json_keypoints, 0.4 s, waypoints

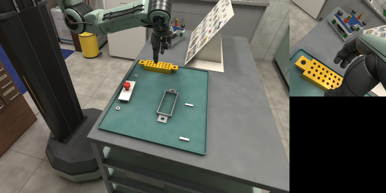R 522 91 973, 0 1 -100, -7 100 1, 65, tips 19 14 149, 31 99 150, 8 98 150, -13 48 80. Camera 704 -603 1370, -24 69 -68, 94 34 1
{"arm": {"points": [521.8, 89.7, 1092.9, 525.0, 48.2, 972.6, 518.7, 132.9, 973.2], "thumb": [19.4, 14.2, 148.8], "index": [30.7, 98.5, 150.0], "middle": [8.3, 98.0, 149.9], "ring": [-13.4, 48.2, 80.0]}}

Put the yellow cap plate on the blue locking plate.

{"arm": {"points": [520.7, 107.4, 1033.5, 524.0, 63.8, 913.9, 517.1, 149.0, 913.2], "thumb": [19.5, 13.8, 148.8], "index": [30.7, 98.8, 150.0], "middle": [8.3, 98.2, 149.9], "ring": [-13.4, 48.3, 80.3]}}
